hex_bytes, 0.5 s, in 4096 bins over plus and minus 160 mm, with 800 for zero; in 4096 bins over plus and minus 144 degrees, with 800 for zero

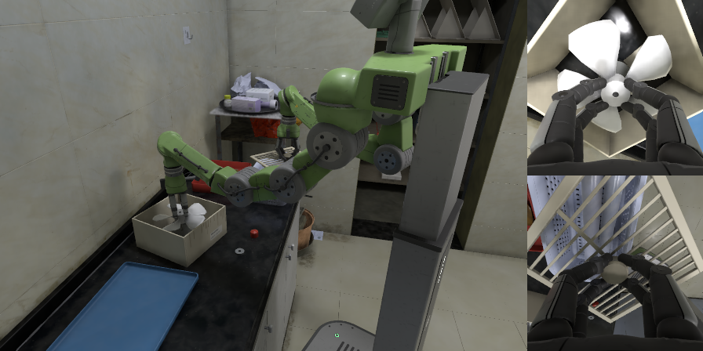R 102 592 1414, 0 100 0, 99 0 -10, 6, tips 20 -10 145, 18 12 145, -18 8 145, -18 -10 145. L -295 670 1097, 2 100 0, 33 -1 -94, 22, tips 19 19 146, 18 -19 146, -18 -17 145, -18 17 145. Base. Camera 788, 0 43 90, 100 0 0

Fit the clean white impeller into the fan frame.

800800800800800800FFF8008008008008008008008008008008008007FA8039BB800800800EFD80080080080080E7FD8007FA80D80080080D800800800
